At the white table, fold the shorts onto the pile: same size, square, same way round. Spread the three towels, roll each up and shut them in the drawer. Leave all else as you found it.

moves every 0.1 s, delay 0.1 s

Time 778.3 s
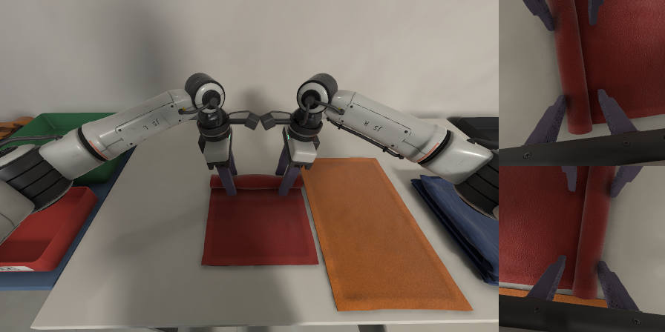C546 R522611337486599500499500600060e591556292 L489611337513599500501500400060e419557294 E500546

R500498490 L501498489
R500499490 L501499489
R500499489 L500499490
R500499489 L500500490
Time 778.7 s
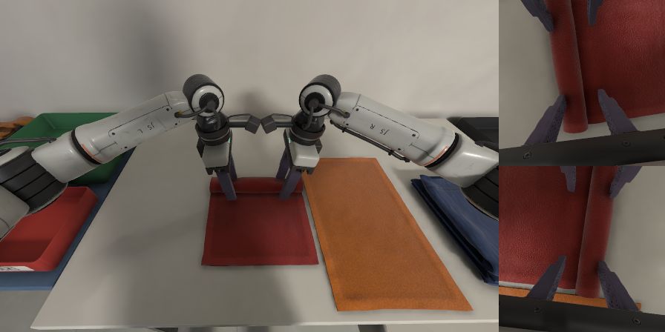C546 R522611332486599500499500600060e593557291 L489611332513599500501500400060e417557293 E500546

R500500490 L500500489
R500500490 L500500489
R500500490 L500500490
R500500492 L500500492
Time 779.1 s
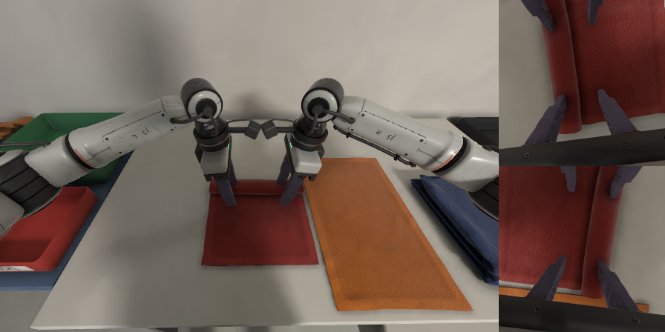C546 R523610328486599500499500600060e595557289 L489610327513599500501500400060e415558293 E500546

R500500494 L500500494
hold
hold
R500501500
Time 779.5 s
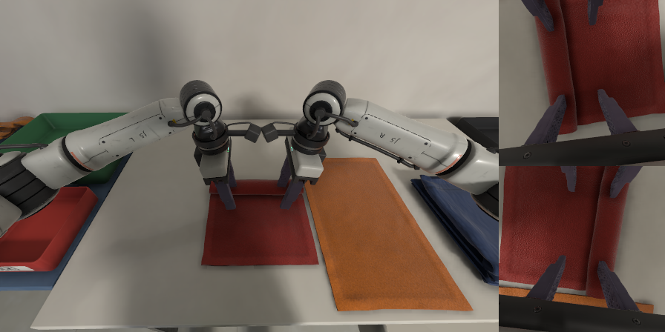C546 R523610326486599500499500600060e596557289 L489610325513599500501500400060e414558292 E500546

hold
hold
hold
R500495501500500500518
R500492503
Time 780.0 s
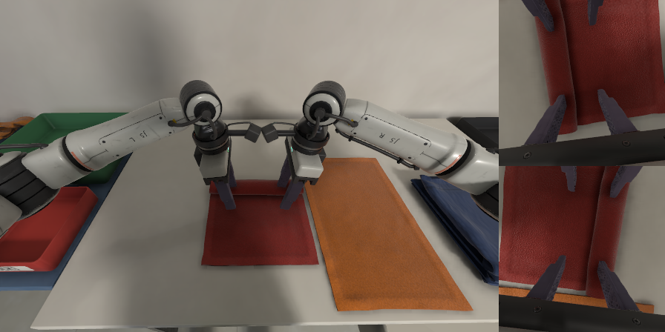C546 R523610326486599500499500600060e596558289 L489610325513599500501500400060e414558292 E500546

R500493510500500501500
R500497516500500502500
R500501518500500502500
R500505516 L500499500500500500518
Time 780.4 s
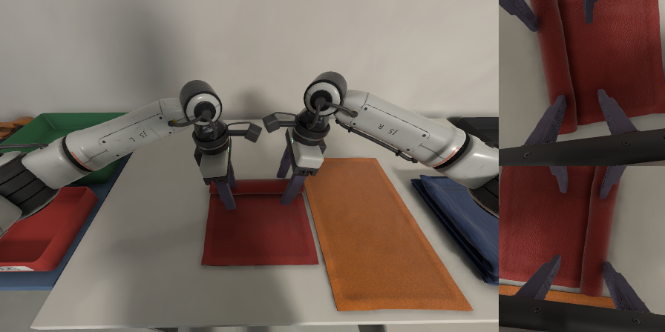C546 R523608331484599500499500600078e595556290 L489610325513599500501500400060e414558292 E500546

R500511511 L500496501
R500516505 L500492504500500499500
R501516501 L500493511500500498500
R500511499 L499497517500500497500
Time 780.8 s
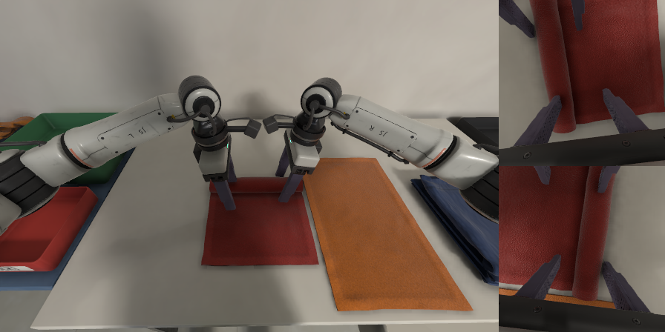C546 R523613335483599500499500600078e593558290 L489608327514599500501500400078e414558292 E500546

R500506499500500501500 L499501520
L499504519501500498500
L500511513
L500517506
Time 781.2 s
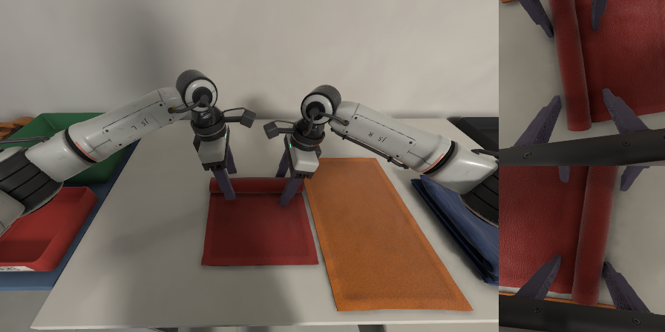C546 R523616334482598500499500600078e594559289 L488609335518598500501500400078e415557293 E500546

L500516501500500500500
L501512499
L500506499
hold
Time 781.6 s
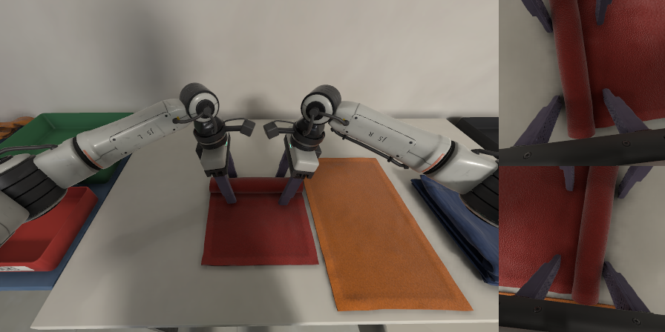C546 R523615334482598500499500600078e594559289 L489615335518598500501500400078e416560292 E500546

L500500500
hold
R500500499 L500500499
R500500498 L500500497
R501500497 L500500494
R501498494 L500498491
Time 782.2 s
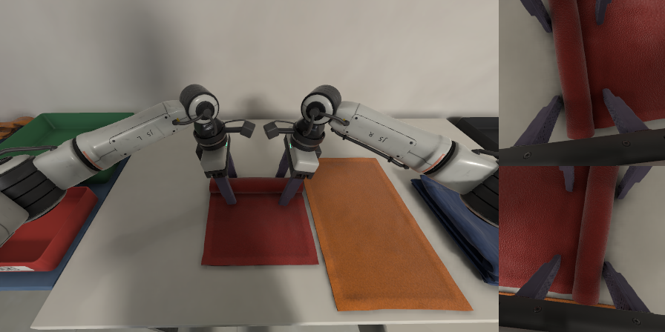C546 R523615334482598500499500600078e594559289 L489615334518598500501500400078e415560292 E500546

R500496491500499500500 L500496490
R500494490 L500494490
R500493490 L500493490
R500492490 L500492490
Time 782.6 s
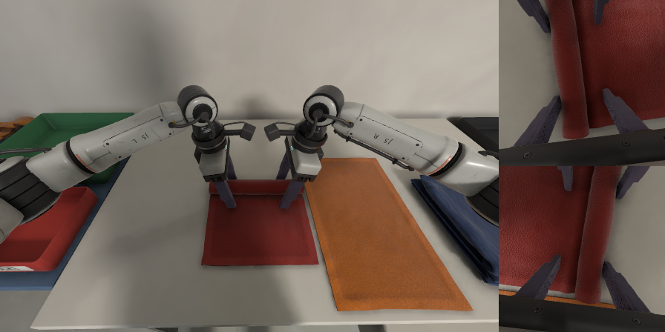C546 R523614331482598500498500600078e596559289 L489614331518598501501500400078e414560291 E500546

R500492490 L499492490
R500493490 L500493489
R501495490 L500495489
R501496489 L500496489
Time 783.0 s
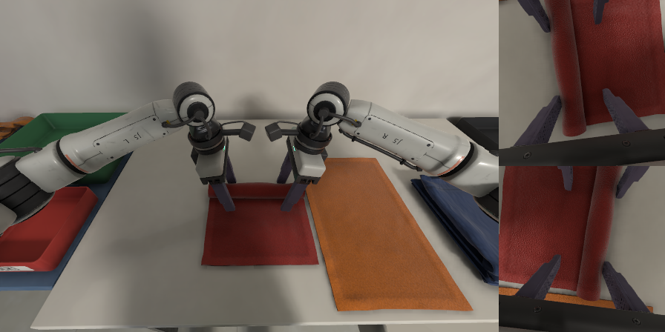C546 R523611326482598500498500600078e598558288 L489611326518598501501500400078e412560291 E500546

R500498488 L500498488
R500499487 L500499487
R500499487 L500499488
R500499488 L500499488
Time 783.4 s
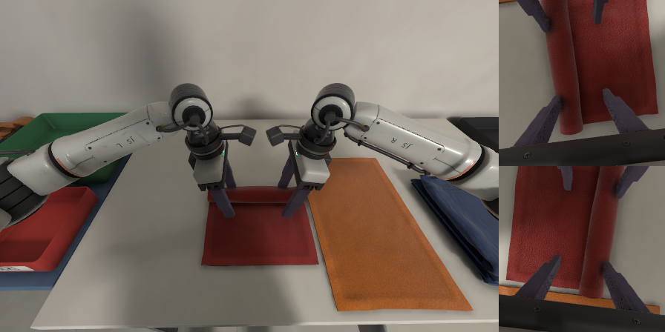C546 R523609321483598500498500600078e600558287 L489609321518598501501500400078e410560290 E500546

R500500488 L500500488
R500500487 L500500488
R500500488 L500500488
R500500490 L500500490
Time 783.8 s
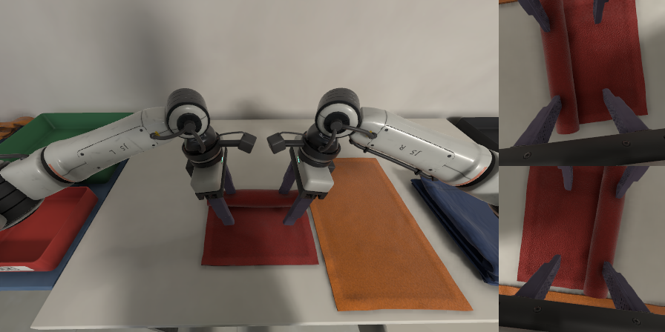C546 R523609316482598500499500600078e602559285 L489609316518598501501500400078e408560289 E500546

R500501493 L500500493
hold
R500500499 L500500499
hold
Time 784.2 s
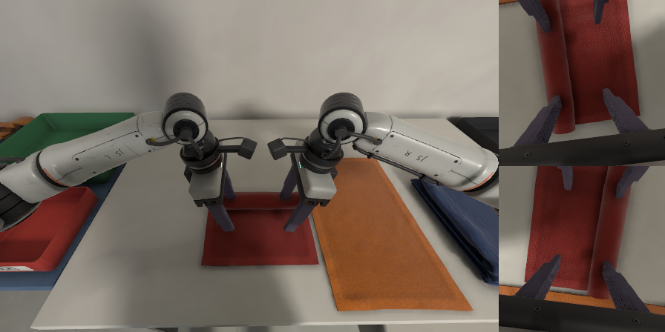C546 R523609313482598500498500600078e602559285 L489609313518598501501500400078e408561289 E500546

hold
R500496502
R500492504
R499492511500501499500
R499497518
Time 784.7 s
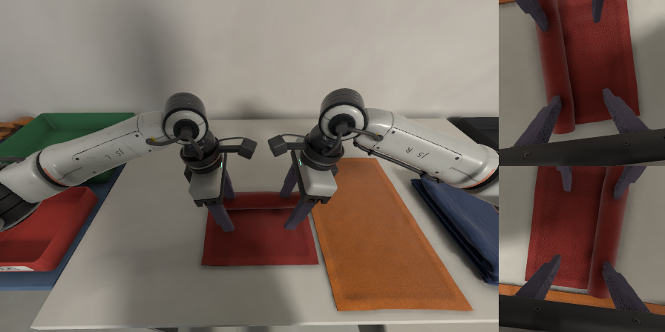C546 R523607313482598500498500600078e602558285 L489609312518598500501500400078e408561289 E500546

R500503520
R500508518 L500499500
R500514511 L500495501
R500518504 L500492503
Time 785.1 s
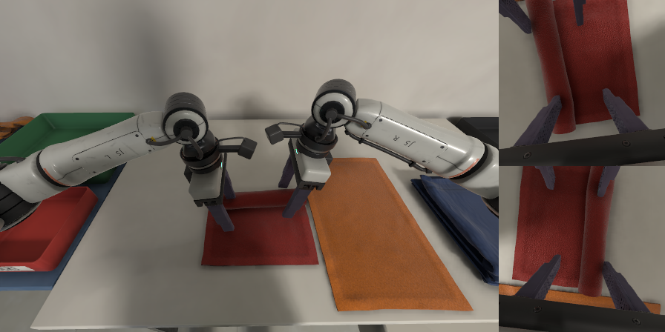C546 R523608321483599500499500600078e599558287 L489609312518598500501500400078e408561289 E500546

R500516500 L500493508500501501500
R501513499 L500497514
R500507499 L501499519
R500503499 L501500520
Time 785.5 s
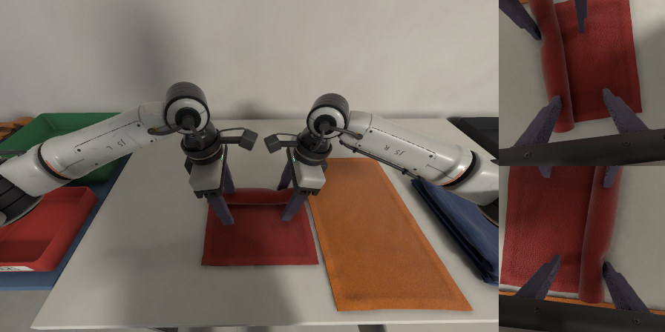C546 R523615322483599500499500600078e599561286 L489606317517599500500500400078e410559291 E500546

L500505517
L500511513
L500516507
L500517502
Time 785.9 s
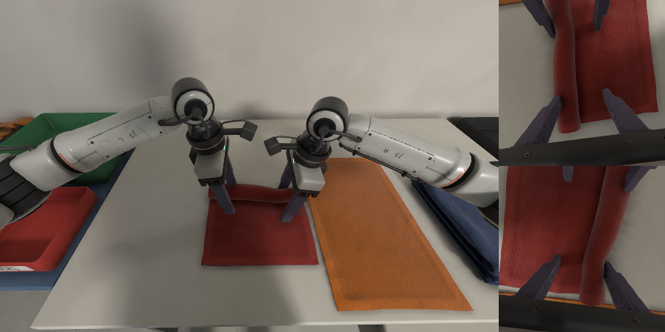C546 R523615322483599500499500600078e599561286 L489609323517599500500500400078e412559291 E500546

L499514500
L499511499
L500507499
hold
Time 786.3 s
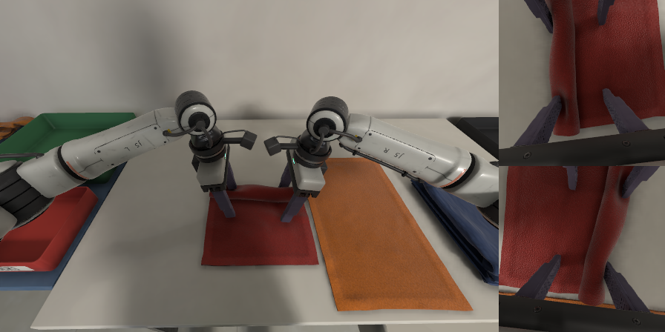C546 R523615322483599500499500600078e599561286 L489614324517599501500501400078e411561290 E500546

hold
R500500501
R500500502 L499504501 B498500500
R500500504 L499504503 B496500500
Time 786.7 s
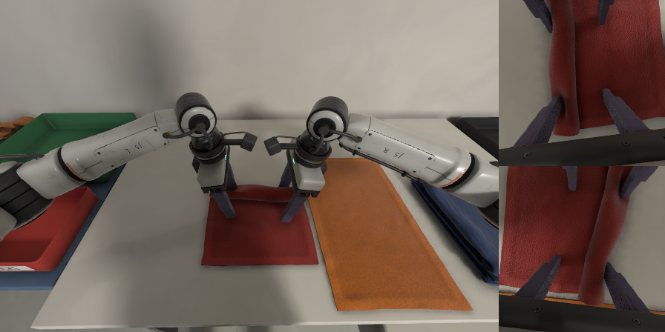C546 R523615322483599500499500600078e599561286 L489614324517599501500501400078e411562290 E500546

R500500506 L500504504 B495500500
R500500508 L500505506 B493500500
R500500509 L499504508 B491500500
R500500510 L499504509 B490500500
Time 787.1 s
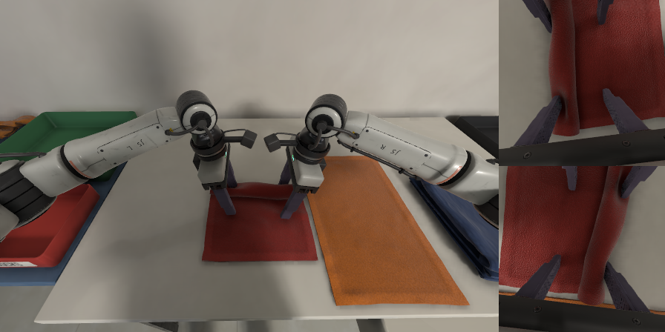C546 R523615325483599500499500600078e598561287 L489614327517599502500501400078e412561291 E500546

R500500512 L500505510 B489500500
R500500513 L500504512 B488500499
R500500514 L499504513 B486500499
R500500515 L500504514 B485500500
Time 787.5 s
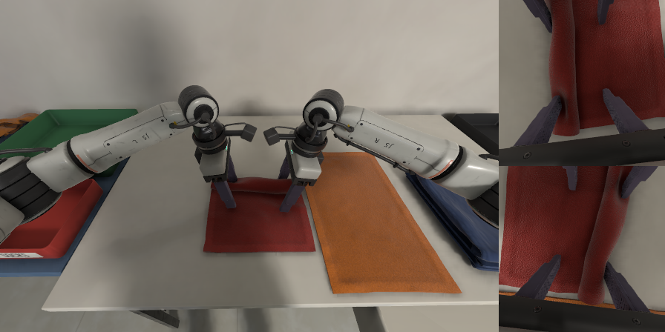C546 R523615330483599500499500600078e596560289 L489614332517599501500501400078e414560292 E500546

R500500516 L500504515 B485500500
R500500516 L500505515 B484500500
R500501517 L500504515 B484500500
R500500517 L500504515 B484500500
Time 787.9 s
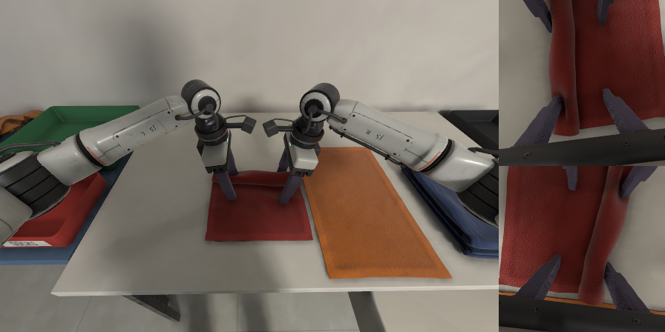C546 R523615336483599499499500600078e593559291 L489614339517599501500501400078e417559294 E500546

R500500517 L500505516 B484500500
R500501516 L500504515 B484500500
R500501515 L500504515 B484500500
R500500515 L500505514 B485500500
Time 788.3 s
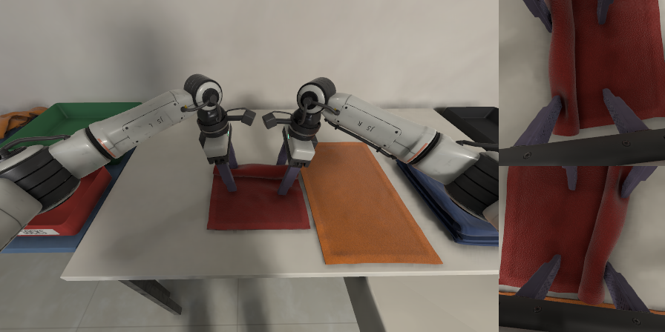C546 R523615344483599500499500600078e589558293 L489614346517599501500501400078e421558296 E500546

R500500515 L500505513 B486500499
R500500514 L500505512 B487500499
R500501512 L500504511 B488500500
R500501510 L501504509 B490500500
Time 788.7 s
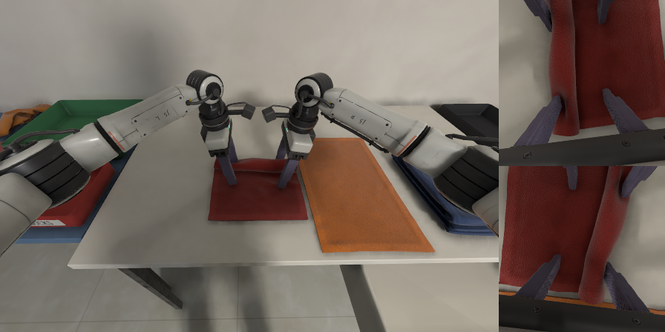C546 R523615350483599500499500600078e584556295 L488614352517599501501501400078e426556297 E500546

R500501510 L500505508 B491500500
R500500508 L500505506 B492500500
R500500506 L501504504 B494500500
R500500505 L501504502 B496500500
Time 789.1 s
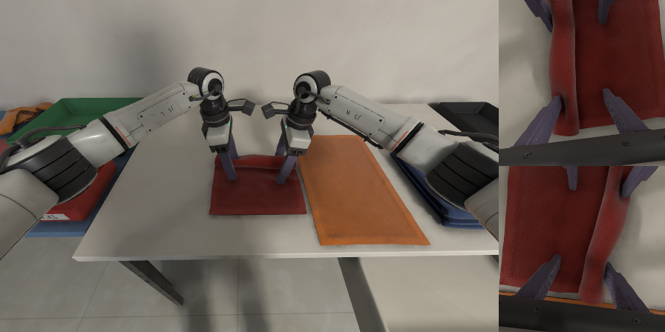C546 R523615353483599500499500600078e582556296 L488614355517599502500502400078e428555298 E500546

R500501503 L500505501
hold
hold
R499501501500500500492 L500499500499500500500
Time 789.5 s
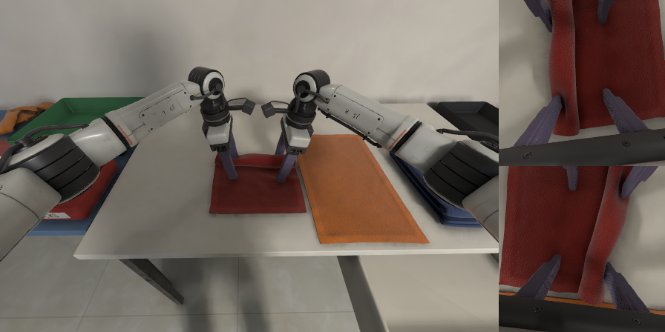C546 R523615354483599500499500600078e581555296 L489614356517599502500502400078e429554297 E500546

R499500501500499501483 L499496498
R499500502 L499495496498499499500
R500500503500500500490 L499494494
R499500504500500500490 L499494493
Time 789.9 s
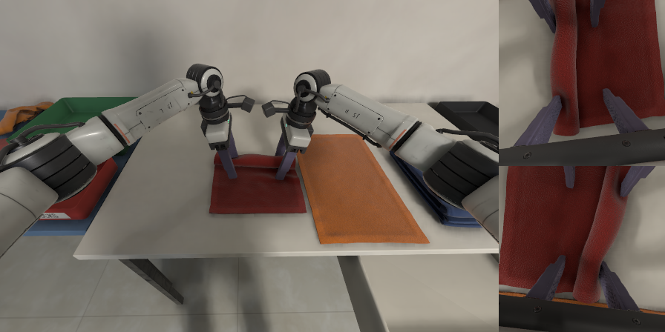C546 R522615355483598500499500600055e580555296 L488612355518598501501500400078e428554297 E500546

R500500505500500500490 L500494493
R500500505 L501495492
R500500505500500500497 L501496492
R500501505 L500497491
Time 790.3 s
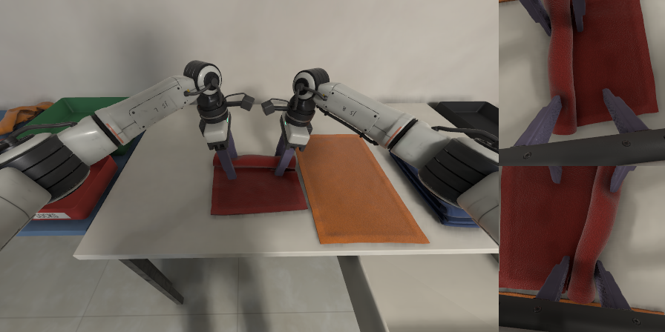C546 R522615356483598500499500600042e579555296 L488610352518598500501500400078e426554297 E500546

R500501504 L500498491
R500500503 L500499491
L500500491
L500500491
